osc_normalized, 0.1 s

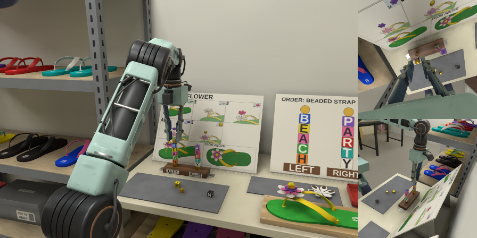R 613 142 141, 0 0 -100, 5 -100 0, 26. Base. Camera -305 -390 502, 84 47 -27, 48 -88 -3

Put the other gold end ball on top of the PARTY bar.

[-0.057, -0.013, 0.044, 0.001, -0.001, 0.079, 0.62, 0.000, 0.000, 0.000]
